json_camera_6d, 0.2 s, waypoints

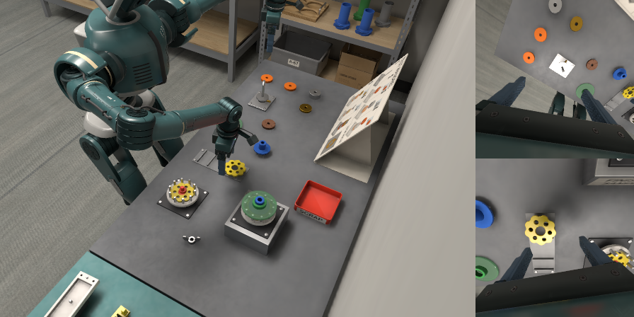R -36 6 1284, -6 69 72, -27 69 -68, 93. L 122 -432 1455, -4 68 73, -15 72 -68, 110. Base. Camera 1862, 4 -69 -72
{"right": {"position": [-0.036, 0.006, 1.284], "rotation": [0.962, 0.230, -0.145, -0.266, 0.687, -0.677], "gripper": 0.093}, "left": {"position": [0.122, -0.432, 1.455], "rotation": [0.988, 0.134, -0.072, -0.146, 0.717, -0.682], "gripper": 0.110}, "base": [0.000, 0.000, 0.000]}

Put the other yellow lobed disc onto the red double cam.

{"right": {"position": [-0.014, -0.003, 1.299], "rotation": [0.956, 0.242, -0.169, -0.291, 0.682, -0.671], "gripper": 0.093}, "left": {"position": [0.122, -0.432, 1.455], "rotation": [0.988, 0.134, -0.072, -0.146, 0.716, -0.683], "gripper": 0.110}, "base": [0.000, 0.000, 0.000]}
